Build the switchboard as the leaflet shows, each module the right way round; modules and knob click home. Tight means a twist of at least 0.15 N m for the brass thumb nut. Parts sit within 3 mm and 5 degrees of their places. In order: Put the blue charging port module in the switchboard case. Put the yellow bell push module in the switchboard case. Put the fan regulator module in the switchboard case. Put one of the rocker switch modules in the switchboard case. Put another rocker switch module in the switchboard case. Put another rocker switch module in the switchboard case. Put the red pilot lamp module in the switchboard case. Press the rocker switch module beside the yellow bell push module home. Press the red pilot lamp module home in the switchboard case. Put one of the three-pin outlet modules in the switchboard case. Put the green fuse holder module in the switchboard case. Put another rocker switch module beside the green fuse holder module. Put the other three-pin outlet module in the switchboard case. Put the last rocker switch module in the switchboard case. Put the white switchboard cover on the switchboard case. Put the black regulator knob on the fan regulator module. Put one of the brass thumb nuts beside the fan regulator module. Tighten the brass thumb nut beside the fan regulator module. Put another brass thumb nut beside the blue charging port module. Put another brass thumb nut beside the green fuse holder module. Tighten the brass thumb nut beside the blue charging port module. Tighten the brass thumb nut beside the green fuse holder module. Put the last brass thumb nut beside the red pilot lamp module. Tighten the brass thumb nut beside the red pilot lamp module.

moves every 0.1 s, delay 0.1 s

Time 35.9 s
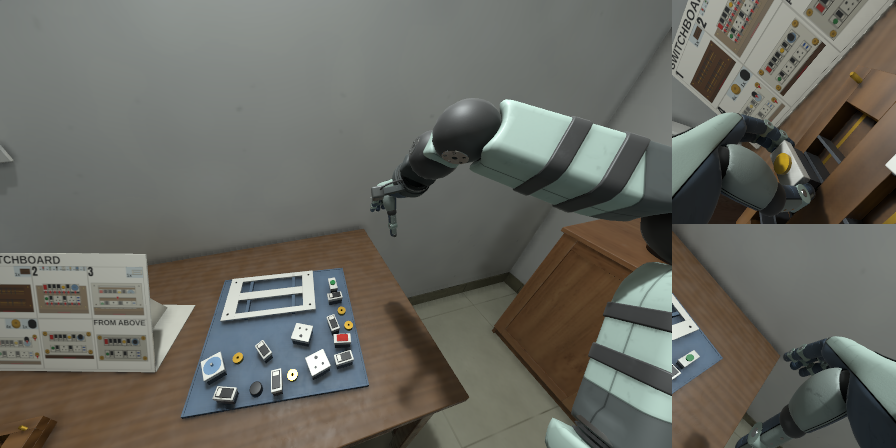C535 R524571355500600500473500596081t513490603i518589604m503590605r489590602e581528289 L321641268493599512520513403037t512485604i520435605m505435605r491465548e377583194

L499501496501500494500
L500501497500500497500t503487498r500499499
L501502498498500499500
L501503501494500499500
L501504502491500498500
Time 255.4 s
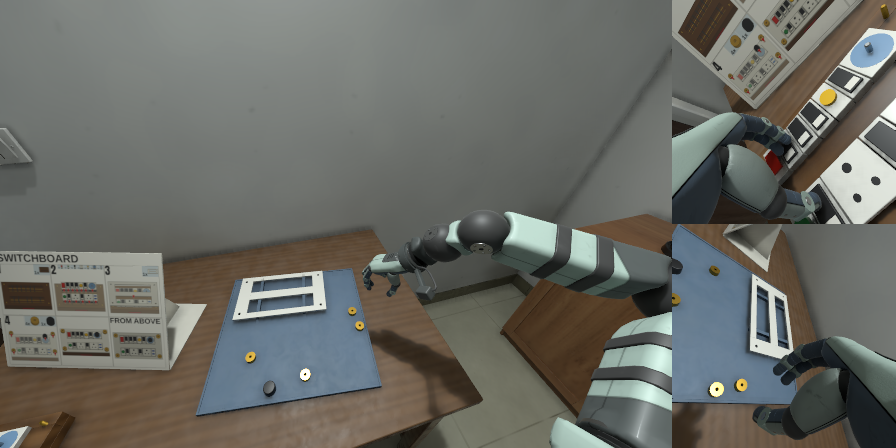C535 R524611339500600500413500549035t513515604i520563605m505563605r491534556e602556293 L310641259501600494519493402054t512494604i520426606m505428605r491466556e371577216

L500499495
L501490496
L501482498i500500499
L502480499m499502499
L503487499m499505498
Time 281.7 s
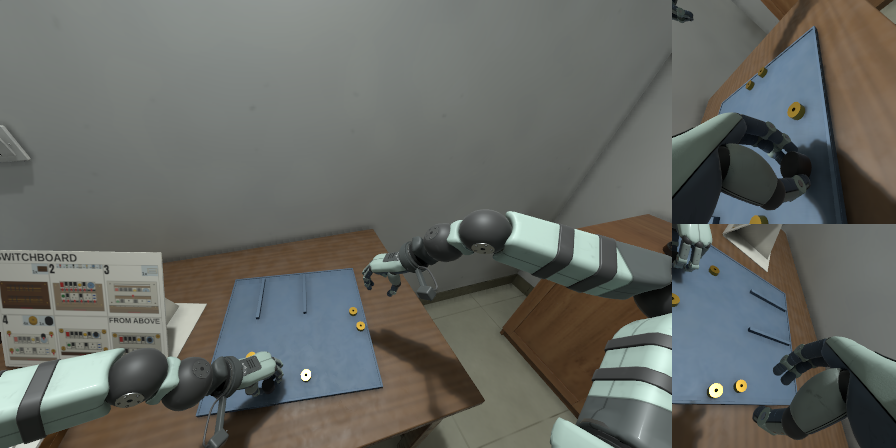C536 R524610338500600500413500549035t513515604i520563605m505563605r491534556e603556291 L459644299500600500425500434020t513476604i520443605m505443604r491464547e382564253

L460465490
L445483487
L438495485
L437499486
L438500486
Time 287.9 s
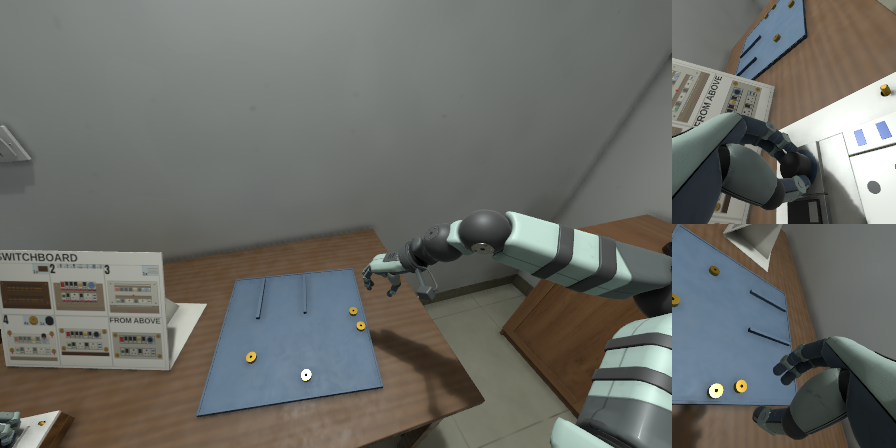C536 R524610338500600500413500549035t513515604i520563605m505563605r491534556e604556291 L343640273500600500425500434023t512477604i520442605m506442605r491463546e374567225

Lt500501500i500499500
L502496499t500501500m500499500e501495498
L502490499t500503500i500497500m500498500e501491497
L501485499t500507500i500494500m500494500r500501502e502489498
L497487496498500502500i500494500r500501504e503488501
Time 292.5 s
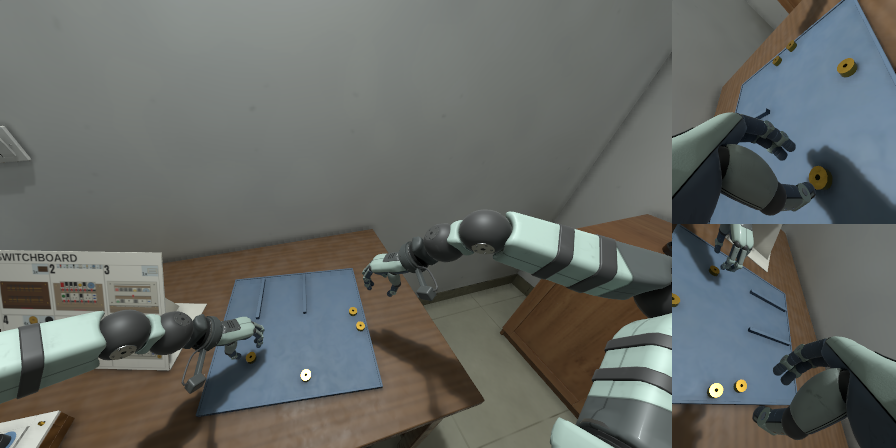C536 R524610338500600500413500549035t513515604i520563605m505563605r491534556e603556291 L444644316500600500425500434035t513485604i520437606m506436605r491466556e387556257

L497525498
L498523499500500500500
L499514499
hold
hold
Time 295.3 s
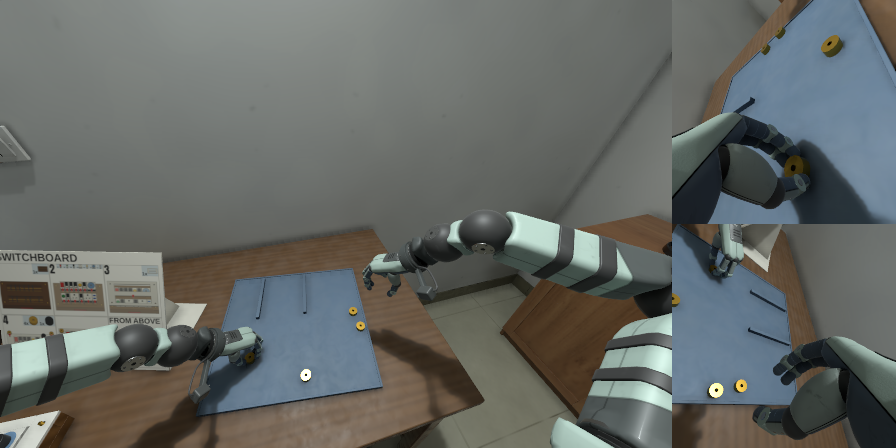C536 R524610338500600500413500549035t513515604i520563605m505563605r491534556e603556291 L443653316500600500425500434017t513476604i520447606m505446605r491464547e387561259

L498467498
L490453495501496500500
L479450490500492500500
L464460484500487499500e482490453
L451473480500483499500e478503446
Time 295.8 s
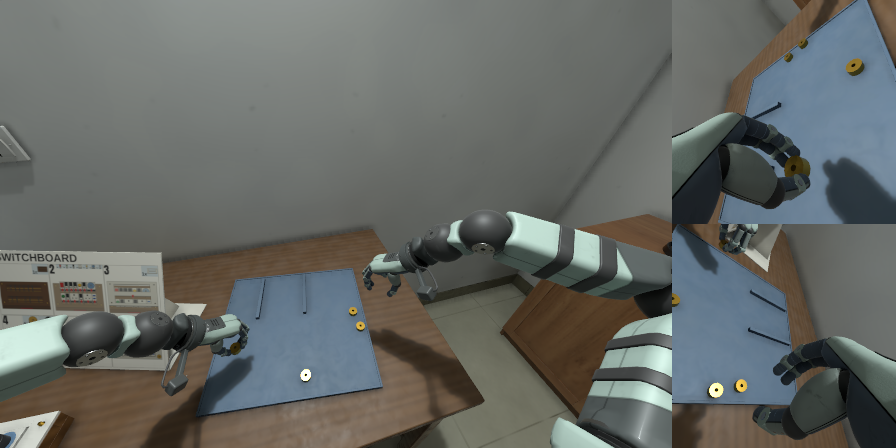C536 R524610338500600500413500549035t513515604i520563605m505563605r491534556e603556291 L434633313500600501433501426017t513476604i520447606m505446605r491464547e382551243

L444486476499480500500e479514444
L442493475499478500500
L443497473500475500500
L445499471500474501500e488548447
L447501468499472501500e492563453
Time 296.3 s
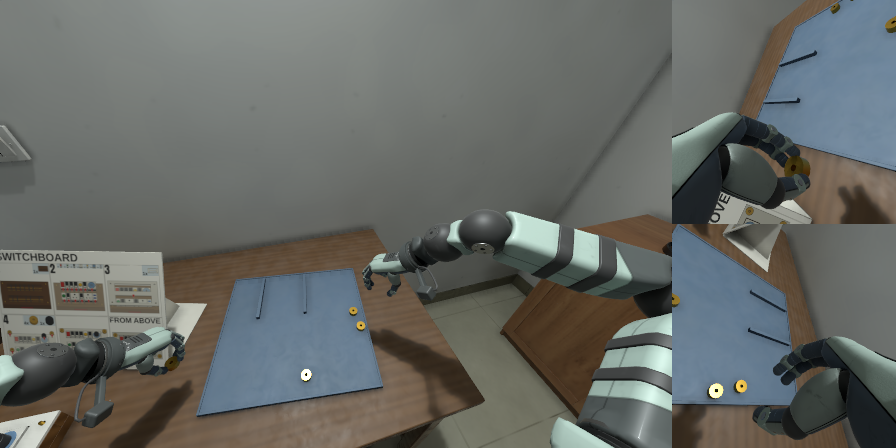C536 R524610338500600500413500549035t513515604i520563605m505563605r491534556e603556292 L405628300501600501468501405017t513476604i520447606m505446605r491464547e373567213

L446503467499470500500e500564460
L445504466499469500500e507553466
L445504467499469501500e510535471
L444504470499468501500e509518477
L444503476499468501500e506503483
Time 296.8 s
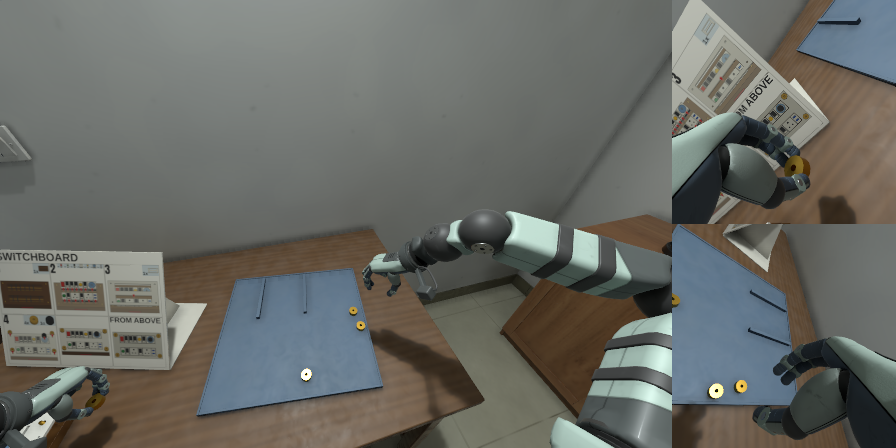C535 R524610339500600500413500549035t513515604i520563605m505563605r491534556e603556292 L377630284501600501522501403017t513476604i520447606m505446605r491464547e377592195

L453502486499474501500e501492493
L462500495499480502500
L470501501499484501500
L474502503500486501500t500484495i498509497r500499500
L477510503500487501500
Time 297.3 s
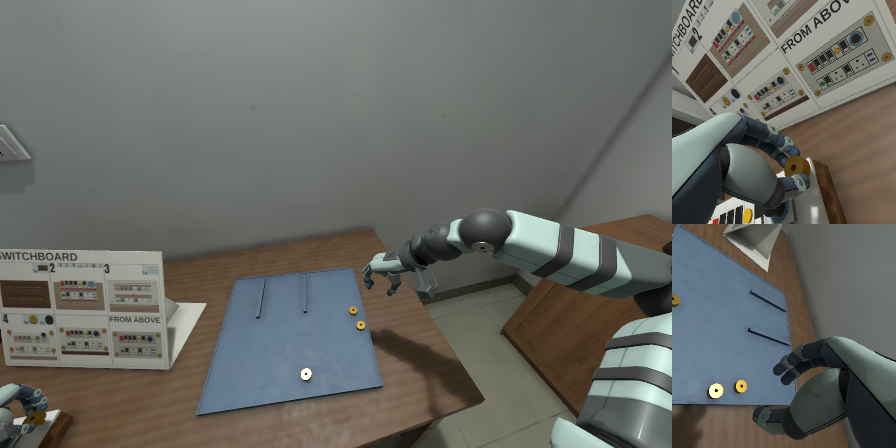C536 R524610339500600500413500549035t513515604i520563605m505563605r491534556e603556292 L358631281500600500556500417017t513476604i520447606m505446605r491464547e377587195

L479516502500489501500
L488512501500493501500
L496504499
hold
hold
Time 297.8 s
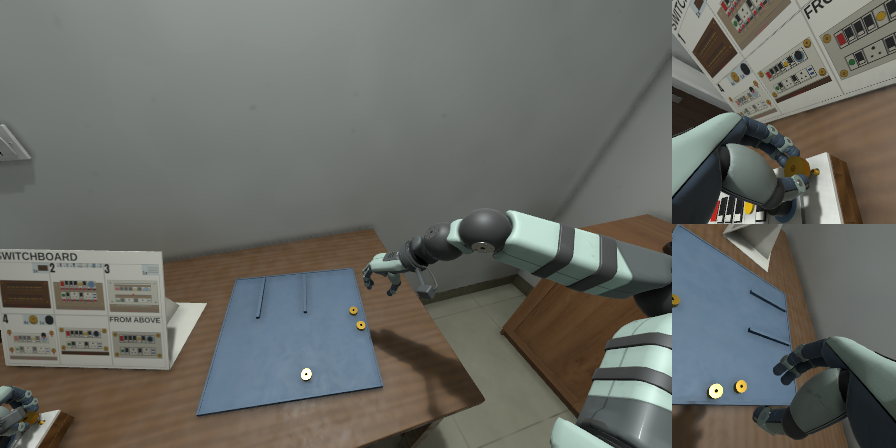C536 R524610339500600500413500549035t513515604i520563605m505563605r491534556e603556292 L352636281499600500564500423017t512476604i520447606m505446605r491464547e376587196

hold
hold
L502499500
hold
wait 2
L504502499502500502500
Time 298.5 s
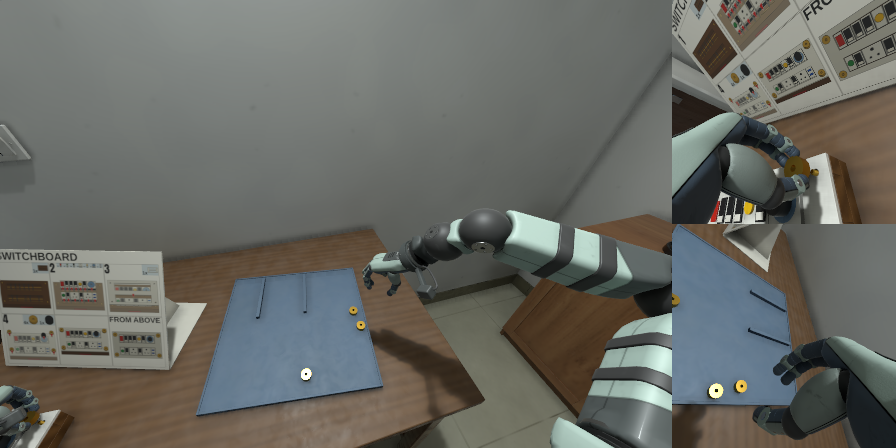C536 R524610339500600500413500549035t513515604i520563605m505563605r491534556e603556292 L352636282499600500564501423017t512476604i520447606m505446605r491464547e376586197

L506505498505500505500
L506506497506500507500
L504505497505500507500
L503504498503500505500
L502504499
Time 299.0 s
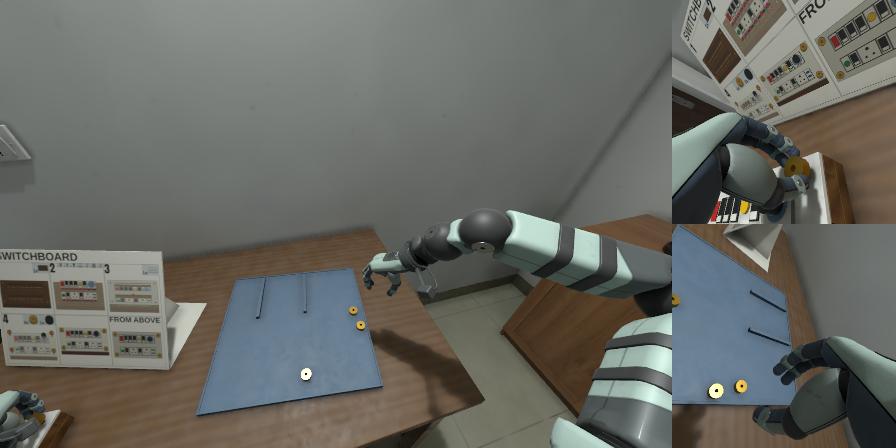C535 R524610339500600500413500549035t513515604i520563605m505563605r491534556e603556292 L354639281490599507563512424017t512476604i520447606m505446605r491464547e379592191

L501503500
hold
L500501499
L499501500
L498501500
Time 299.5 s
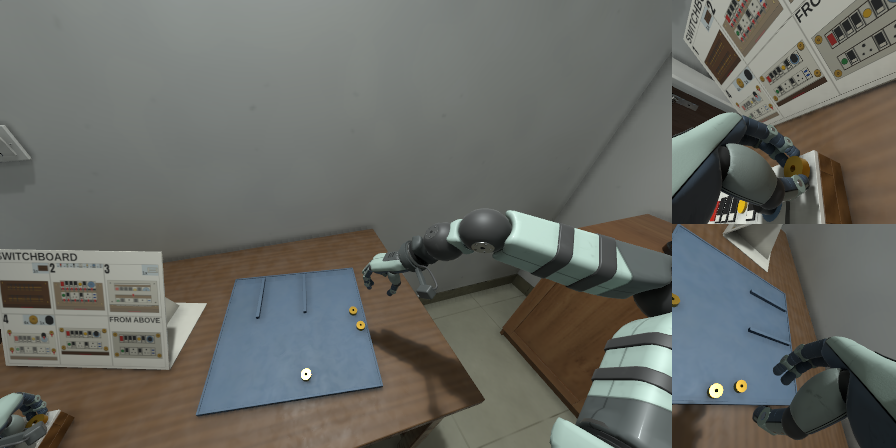C535 R524610339500600500413500549035t513515604i520563605m505563605r491534556e603556292 L354640281489599508563513424016t512476604i520448605m505446605r491464547e379592191

hold
L498501501500500499500
L499500501499500498500
L499500500497500496500
L499500500496500494500
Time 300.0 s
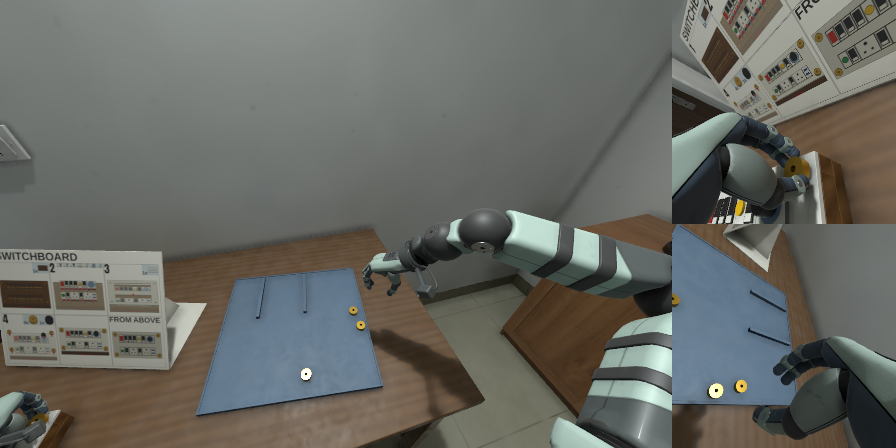C535 R524610339500600500413500549035t513515604i520563605m505563605r491534556e603556292 L353640282491599507564511424017t512476604i520448605m505446605r491464547e378590192

L499501500495500493500
L500501500496500494500
L500501499
L500501499499503499500
L501501498500518500500
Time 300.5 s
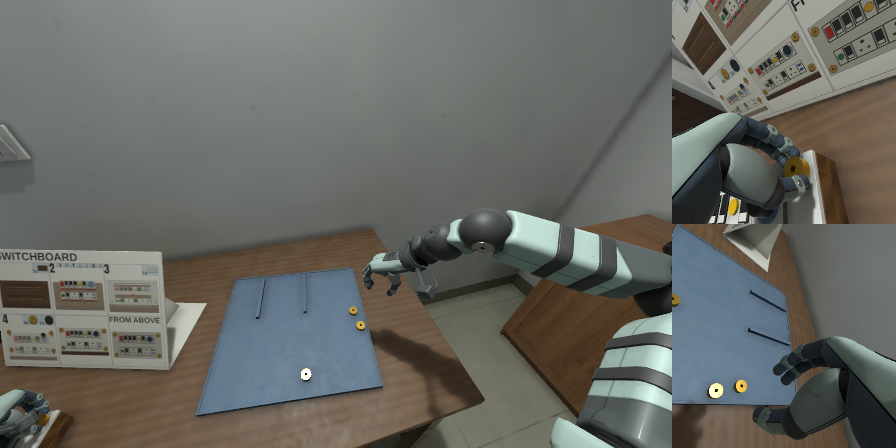C536 R524610339500600500413500549035t513515604i520563605m505563605r491534556e603556292 L353641282500600501564500423017t512476604i520448605m505446605r491464547e376587196

L501501498500535500500
L501501498500543500500
L501501498500545500500
L501501498500546500500
L501501498500547500500
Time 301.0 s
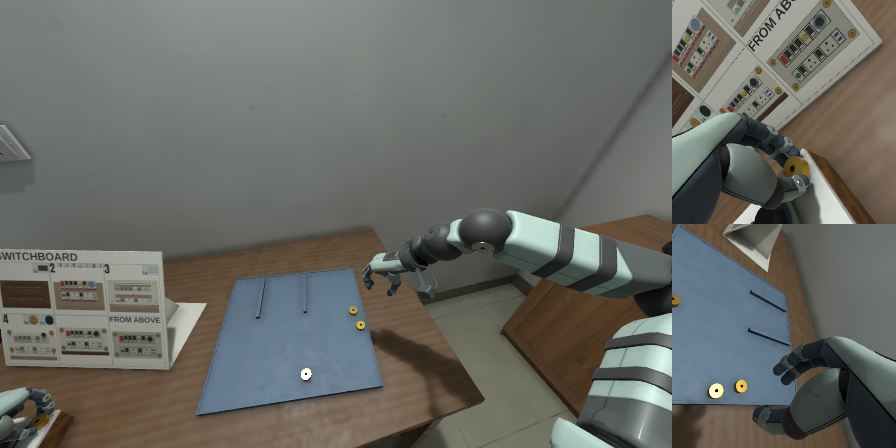C535 R524610339500600500413500549035t513515604i520563605m505563605r491534556e603556292 L353641282501600500504500400016t513476604i520448605m505446605r491464547e376586197

L501501498500546500500
L501500498500542500500
L500500498500527500500
L500500498500510500500
L501500498t501485496i499508498m500508497
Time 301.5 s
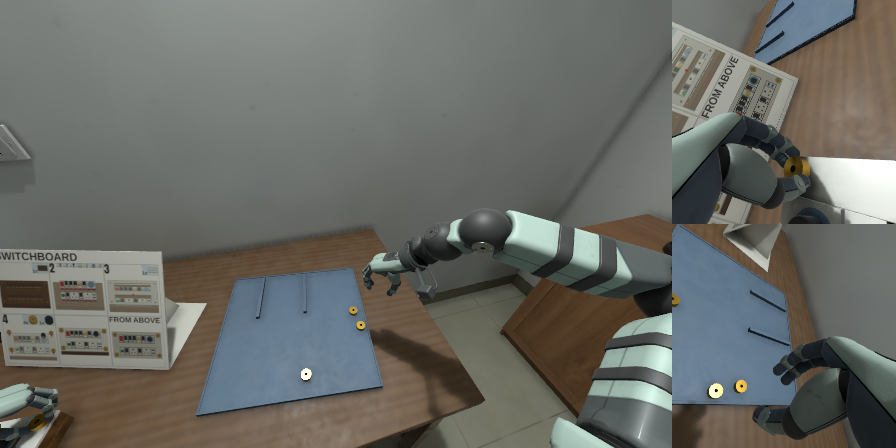C536 R524610338500600500413500549035t513515604i520563605m505563605r491534556e603556291 L354641281501600500443501418016t513476604i520448605m505446605r491464547e373577211

Lt501484495i499509497
Lt500488497i499506498m500507498
L499500497t500496499i499502499m500502499
L498500496500497501500t500501500i500499500m499500500
L498501496499476501500m500500499
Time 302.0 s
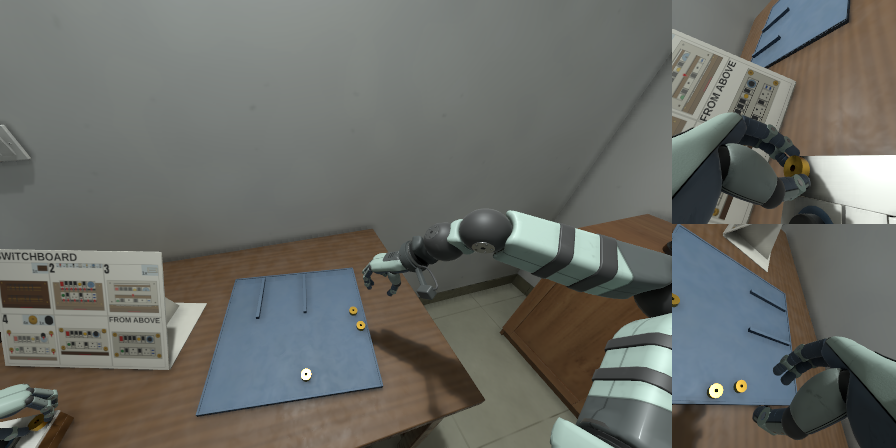C536 R524610338500600500413500549035t513515604i520563605m505563605r491534556e603556291 L353641281501600500444500417018t513476604i520446606m505444606r491464547e373577211

L499501497499452500500t500502500i500501500m500500499
L500501498500440500500t500502500i499500500
L500501499501437500500t500504500i499499499m500499499
L500501500501439500500t500506500i499494499m500496500r500501502
L500500500500442500500t500500501i499499499m500499500r500503508
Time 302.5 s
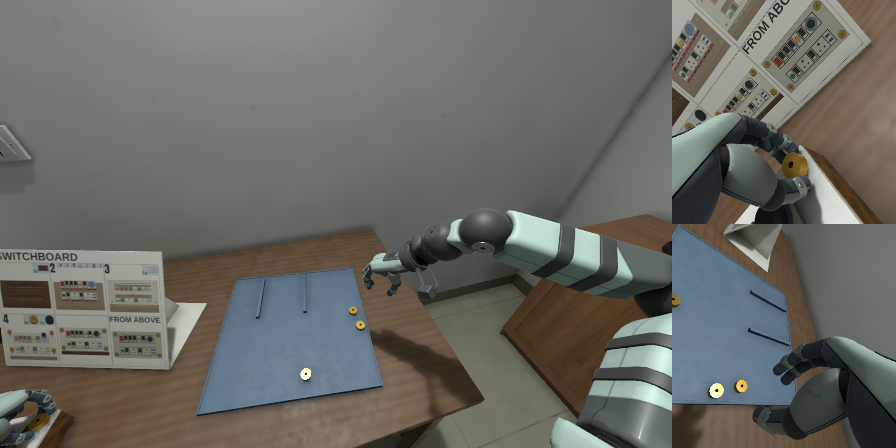C535 R524610339500600500413500549035t513515604i520563605m505563605r491534556e603556292 L353642281501600500537499407026t513480604i520442606m505441605r491464547e377589194

L501499500500448500500t500495500
L501498501501454501500t500495500i500499500m501500500
L501498501501457501500t500494500i500499500
L501498500501471500500t499500500i500499500m500501500
L501498500501487500500t500496499i500503500m500503499
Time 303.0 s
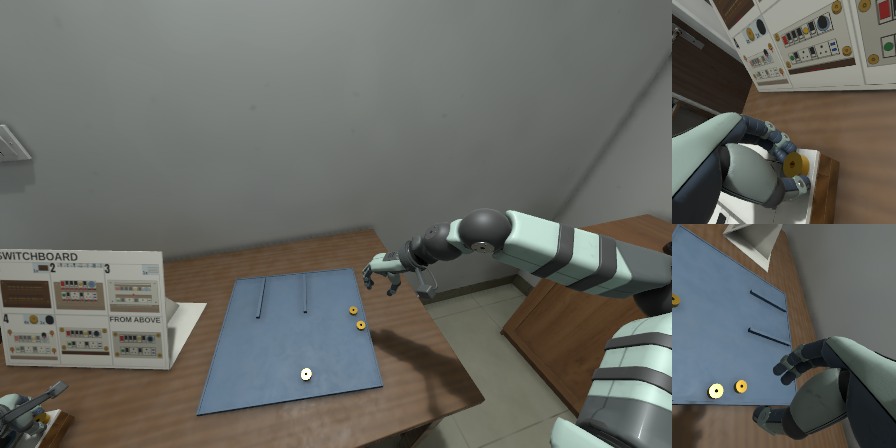C536 R524610339500600500413500549035t513515604i520563605m505563605r491534556e603556292 L353641281500600500591500460024t512477605i520440605m506440605r491467555e373578208

Lt501490497i500506499m499506498r500499498
L500499498500501500500t502484495i499508498m499507497r500500497
L500500499500514500500t502484495i499507498m500506498
L500500500500530500500i499507498m500505499r500500498
L500499499500541500500r500500498
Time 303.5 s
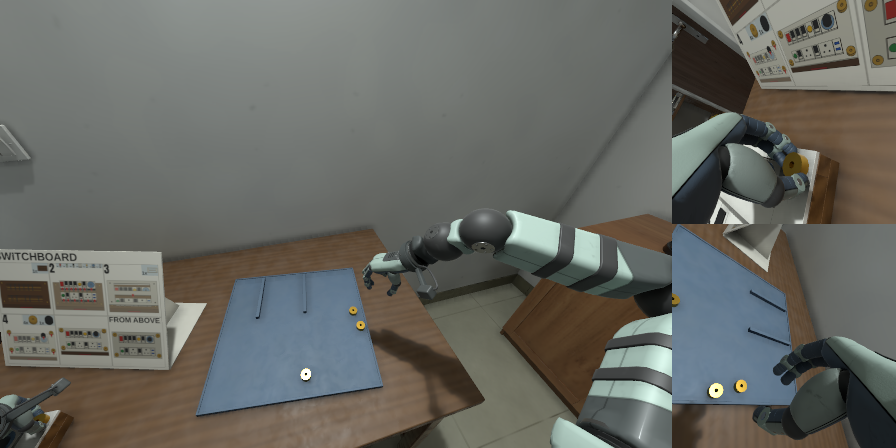C536 R524610338500600500413500549035t513515604i520563605m505563605r491534556e603556291 L353642281500600500583500444017t512474604i520443605m505445604r491466552e374583202

L500499499500547500500t502488497i500506499m500503500r500500498
L500499499500552500500t501491497i499505499m500502499r500500498
L500499499500556500500r500499498
L500499499500560500500t501490497i499506499m500503499r500499498
L500499498501562501500t500495499i500503500m500502500r500500499
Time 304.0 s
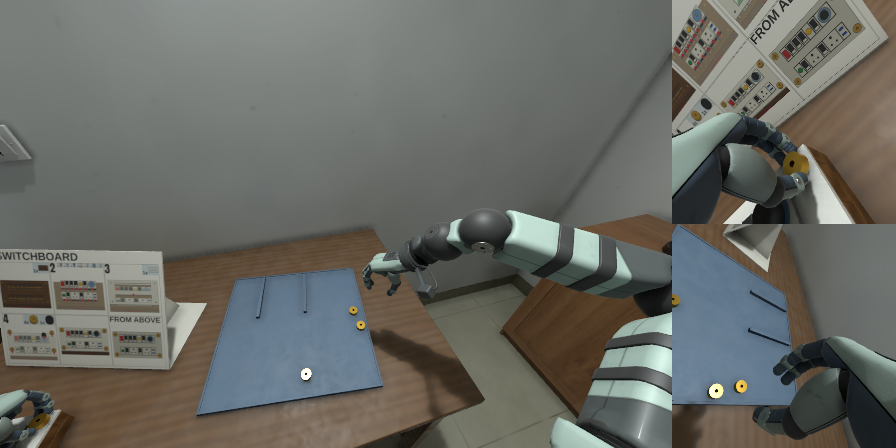C535 R524610339500600500413500549035t513515604i520563605m505563605r491534556e603556292 L353641281501600499504499400017t513474604i519442605m505445604r491465549e376587196

L500499498501563500500t500500501i501500500m500500501r500501501
L501498498501547500500t500501500
L501498498500521500500t500502500i500500499m500500499
L502499497500490500500m500499499
L502500497499462500500t500502500i500499500m500498500
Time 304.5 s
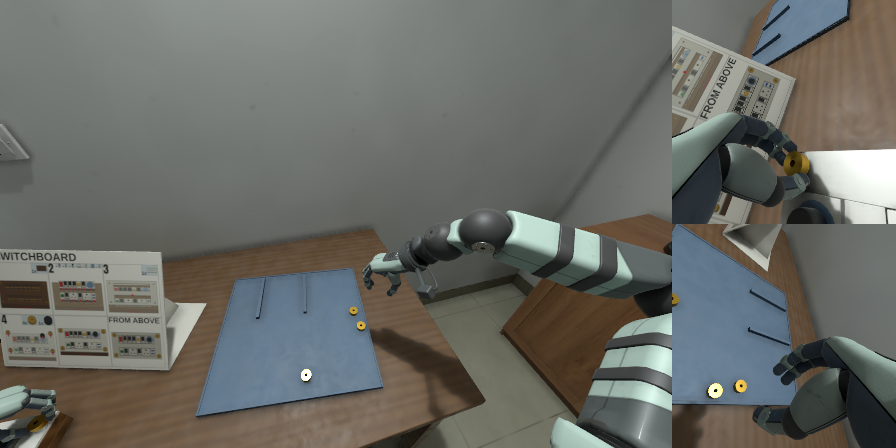C536 R524610338500600500413500549035t513515604i520563605m505563605r491534556e604556291 L353641280501600499449500414021t513475604i520440605m505443604r491466550e373578208

L502499498500444500500t500504500i500497500m500496500
L502499500500437500500i500497500
L502499502501439500500i499497500
L502499503501442501500i500499500
L502499502500447501500t500498501i500502501m500501501r500500506
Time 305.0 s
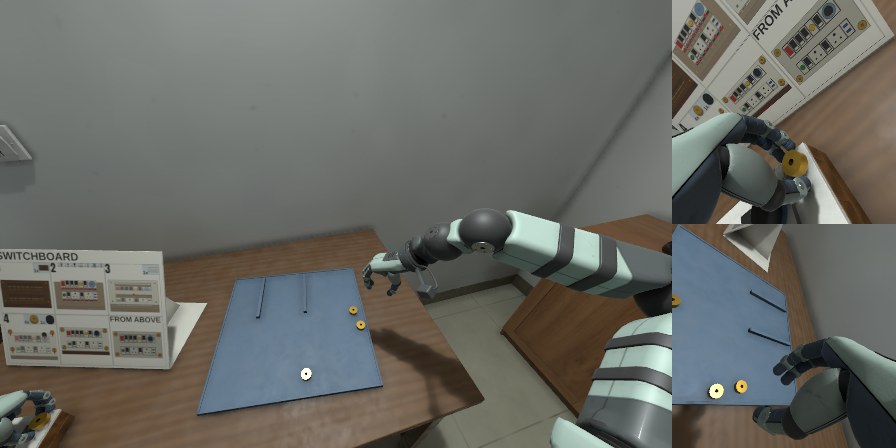C535 R524610339500600500413500549035t513515604i520563605m505563605r491534556e603556292 L353642281501600500548499412028t513479604i520437605m505439604r491466550e377589194

L501498500500451500500t500497500i500504500m500503501
L501498499501455500500t500496500i500505500m500504501
L500498499501464501500t500496500i500506500m500505500
L500498500501481501500i500505500m500505500
Lt500502500i500505500m500505500
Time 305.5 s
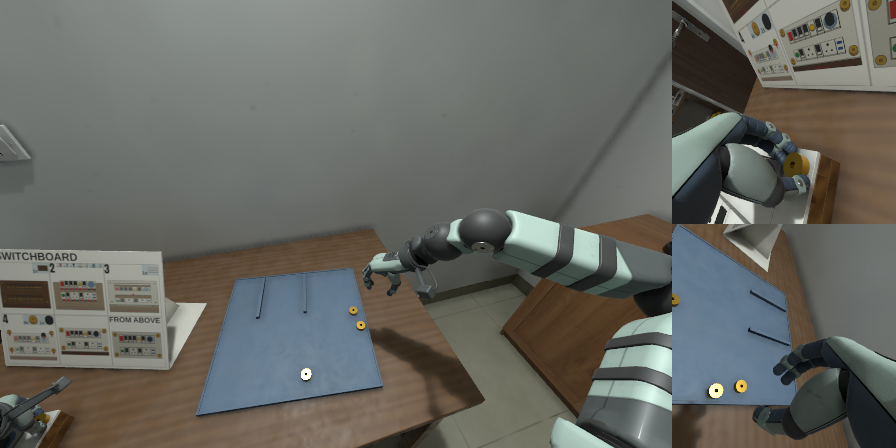C536 R524610338500600500413500549035t513515604i520563605m505563605r491534556e603556291 L353641281499600500592501461020t512477605i520443606m505444605r491466556e373578208

Li500506500m500505500
L501500499500508499500i500501500m500503500
L501500499499524499500t501491499i499503499m500502499r500500499
L502500499500537500500t501484496i498506497m500505497r500500497
L501500498501545500500t502480494i498509497m500507496
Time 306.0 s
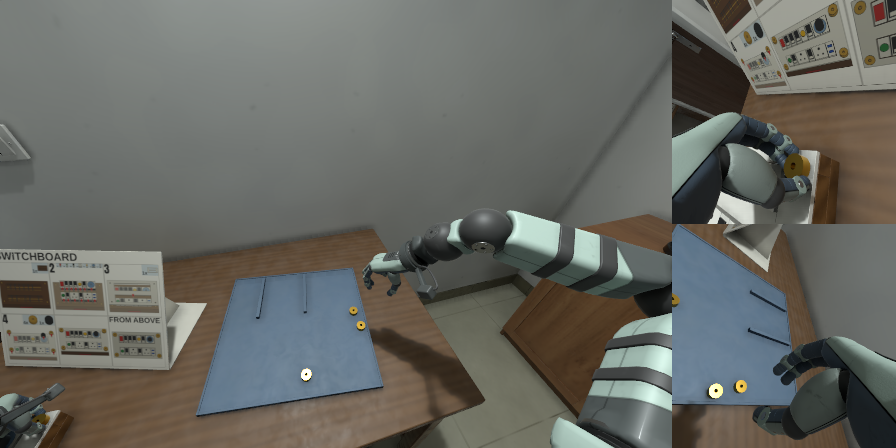C536 R524610338500600500413500549035t513515604i520563605m505563605r491534556e604556291 L353641281501600500578499437017t513475605i520444606m505447605r491466555e375585199

L501499499501550500500t502483494i499510497
L500499499500554500500i499511497m500508497r500500498
L500499499500558500500t501485495r500500498
L500499498500561500500r500500498
L501498497501562501500r500500498
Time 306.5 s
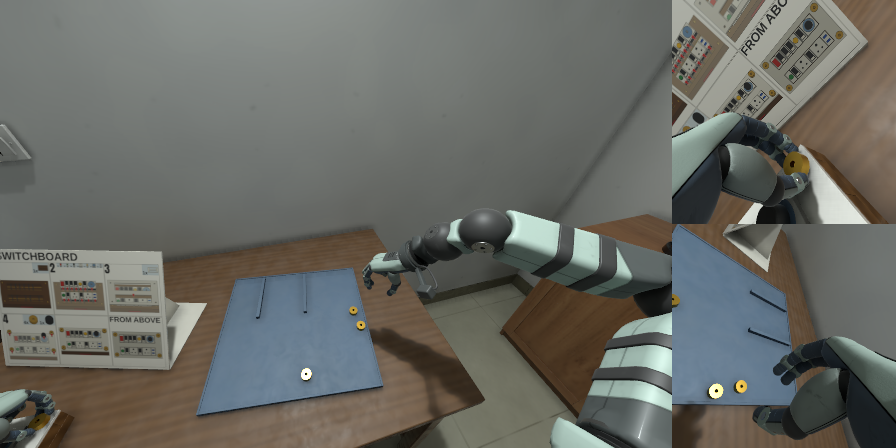C536 R524610339500600500413500549035t513515604i520563605m505563605r491534556e604556292 L353642281501600499490499400016t513474604i520444606m505446605r491466551e376586198

L501498497501555501500t501490497i499507498m500506498
L501498497500532500500t500498499i500502499m500502499r500500501
L501497497500512500500t500501500i500500499m500500499
L501498497500502500500t500501500i500499500m500499500
L501498497t500501500
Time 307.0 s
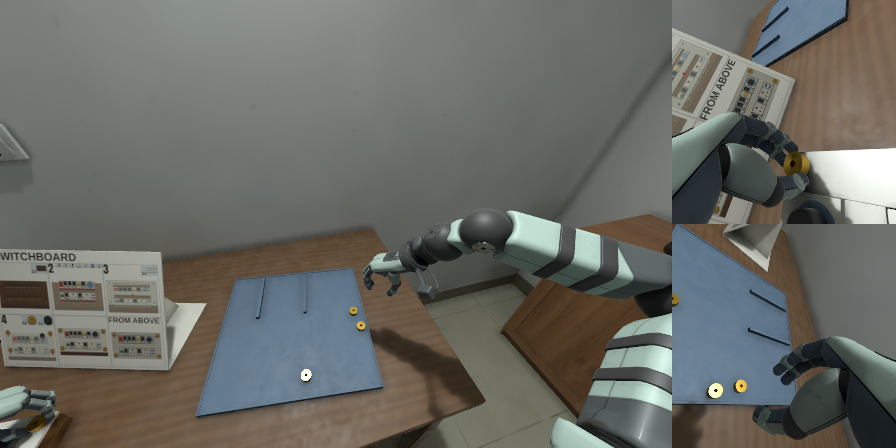C536 R524610338500600500413500549035t513515604i520563605m505563605r491534556e604556291 L353641281501600501442501419020t512474604i521441605m505444606r491466552e373577211

Lt500502500m500500499
Lt500504500i499498500m500498499
Lt500507500i499497499m500496498r500500501
Li499497499m501496499r500500502
Lm501496499r500500503
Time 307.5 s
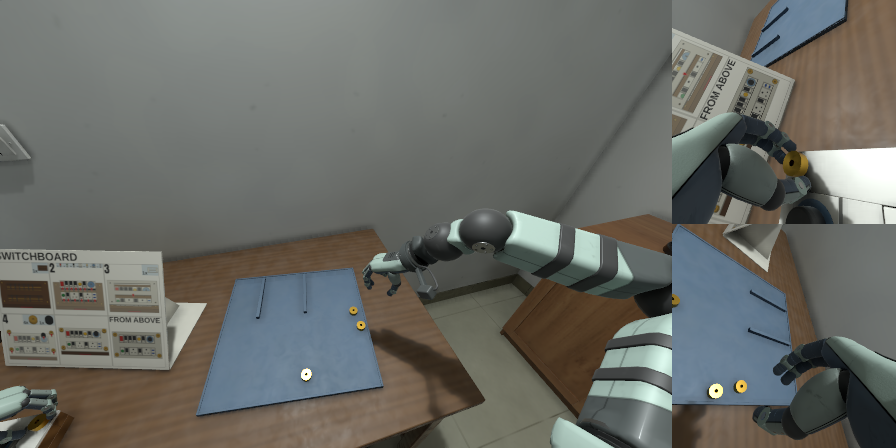C536 R524610338500600500413500549035t513515604i520563605m505563605r491534556e604556292 L353641281501600500442501418029t512480604i520438605m505439605r491466553e373577211

Lt500503500i500501500m501499500
Lt500503501m500500501
Lm500501501
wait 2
L502502500499475500500t500502500
L503503501499450500500
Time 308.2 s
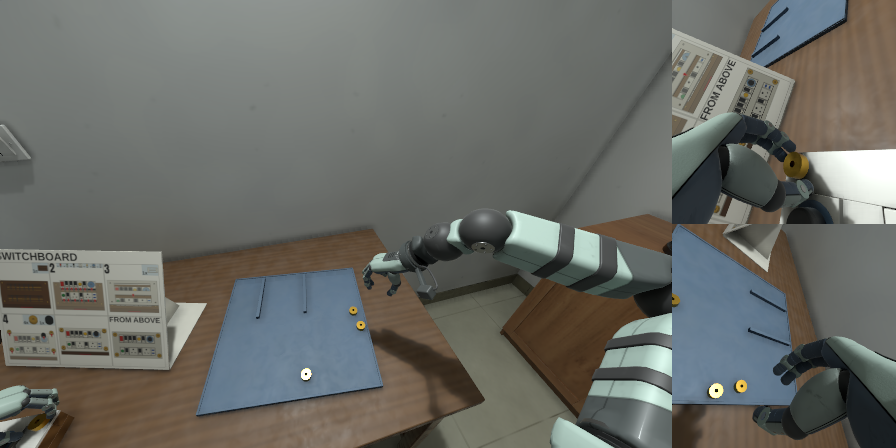C536 R524610338500600500413500549035t513515604i520563605m505563605r491534556e603556292 L353641281500600500444500417031t512482605i520439605m505438605r491466555e373579208

L504503500500438500500
L503499501501438501500t501500500r500500501
L502499502501442500500t500499500
L501499502501445500500
L501499501500449500500t500496500i500503500m500504500
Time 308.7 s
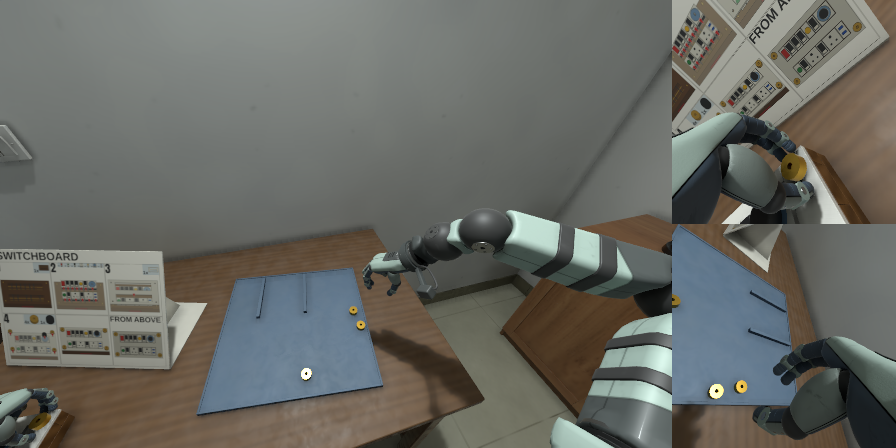C535 R524610339500600500413500549035t513515604i520563605m505563605r491534556e603556292 L354642282501600499545499411032t512483605i520439605m505439605r491466556e377588195

L501499499500453500500t500495500i500504500m500505500
L500499499501457500500t500495500i500504500m500505500
L500499499501469501500t500495500i500504500m500505500
L500499500500486501500t500495500i500504500m500500499
Lt500498500i500504500m500499500
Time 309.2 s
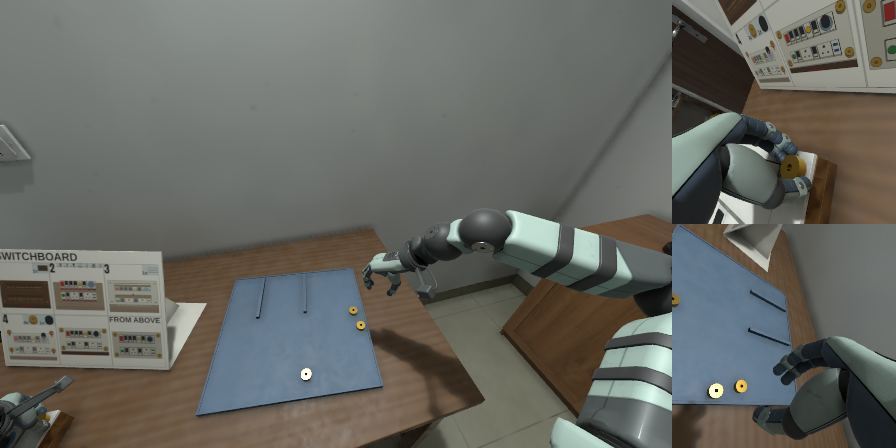C536 R524610338500600500413500549035t513515604i520563605m505563605r491534556e603556291 L354642282500600500592500461022t512478605i520443605m506443606r491466556e373577210

Lt500501500i500504500
L501499499500512499500t500498499i499500500m500501500
L501500499500529499500t501491498i499503499m500504499r500500499
L501500498500540500500t501485496i499505498m500507498r500500497
L500499498501546500500i499506498
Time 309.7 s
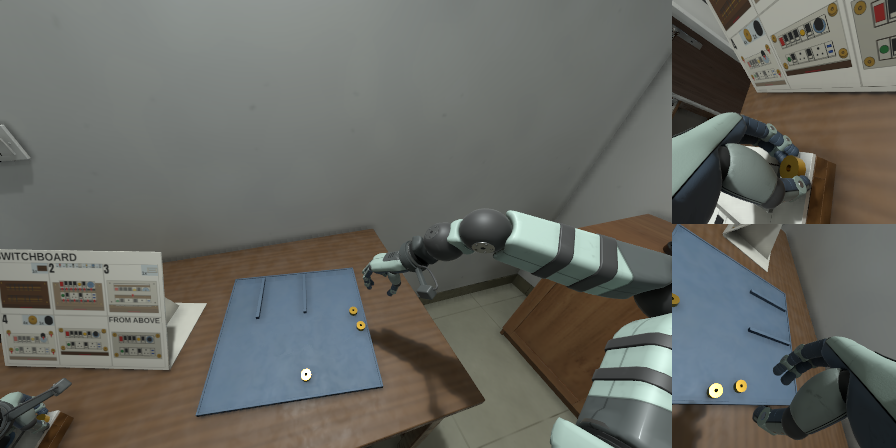C536 R524610338500600500413500549035t513515604i520563605m505563605r491534556e603556291 L354642282501600499580499439019t513476604i520446605m505443605r491466555e375585199

L499499498501550500500t500487496i499507498m499507497
L499499499501554501500t499486495i499508498m499508497r500500498
L499499499500559501500t498485495r500500498
L499498499500562500500t499492498i500504499m500504499r500500499
L498498499500563500500t500499500i500500499m501500500r500500501
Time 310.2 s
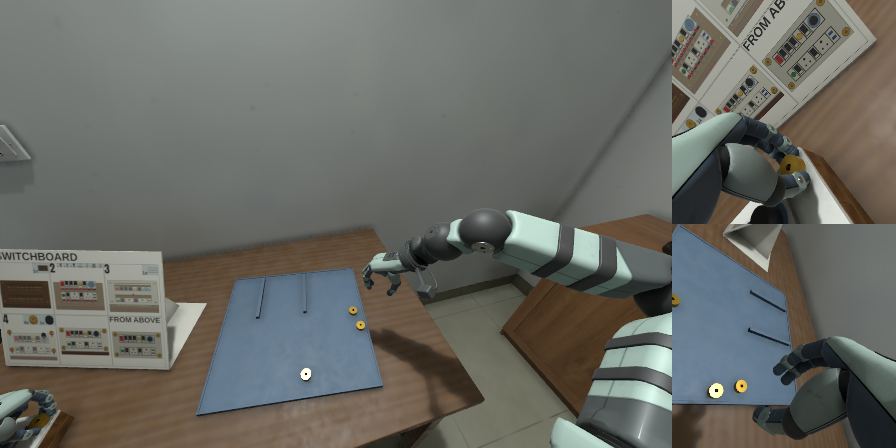C535 R524610339500600500413500549035t513515604i520563605m505563605r491534556e603556292 L354642282500600499496499400016t515474604i520446605m505444605r491466552e375585199

L498497499501551500500t500501500i500499500m501499500
L499497500501527500500t499501500i499499500m500499500
L501498499500497500500t499501500i499500500m500498500
L502499498499467500500t499501500i499500500
L502499499500446500500t499504500i500496500m500495500
